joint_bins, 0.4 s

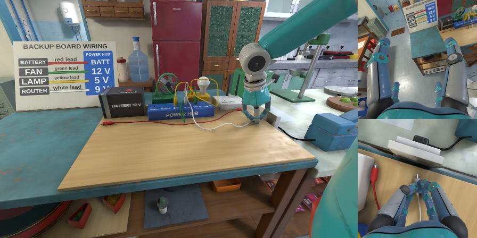R joints 47 97 -83 111 68 -68 -81, 290 -592 30, -11 -38 -92, -47 84 -28, 0, tips 0 5 117, 9 0 125, 0 16 127, -13 0 125. L joints 5 74 51 132 -74 81 -51, 340 369 429, 72 -49 -50, -29 -86 42, 126, tips 0 73 123, 73 0 123, 0 -73 123, -73 0 123. Torso joints 471. Base. Head -44 28. Camera 141 -62 272, 64 -61 -47, -69 -72 0

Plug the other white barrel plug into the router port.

128 128 128 128 128 128 128 0 128 136 124 134 128 130 128 135 130 130 128 128 128 128 128 128 128 128 128 255 128 128 128 128 128 128 128 128 128 128 128 128 128 128 128 128 128 128
